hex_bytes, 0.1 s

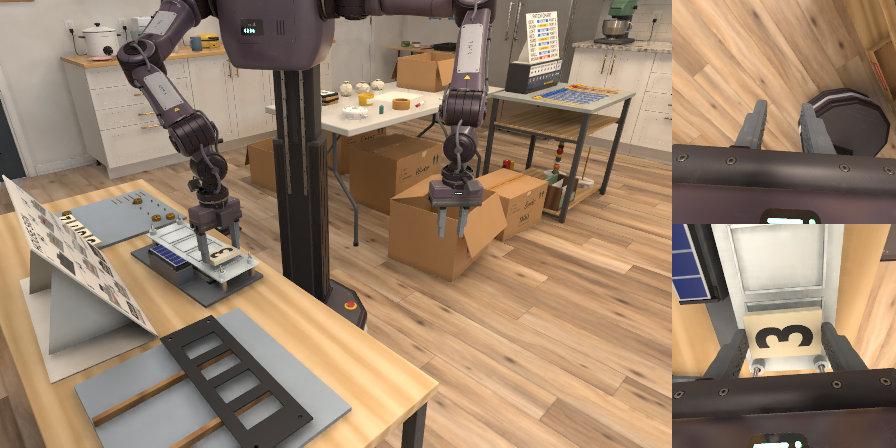R -278 543 929, 1 100 -5, 66 2 75, 74. L 262 502 939, 0 100 0, -100 0 -3, 34. Base. Camera 618, -1 46 89, 100 1 0

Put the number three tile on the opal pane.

8007F981B8237F37FF6B2800800800800800800B0A800800800
